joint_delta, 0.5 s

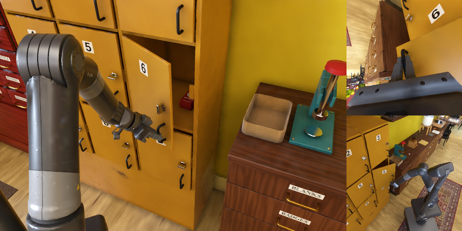R joints -65 24 0 123 -77 39 130, 399 429 74, 68 2 -74, -3 100 0, 10. Camera 214 -331 811, 24 74 -63, 94 -33 -3

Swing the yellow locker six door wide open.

R409503561499662648587497
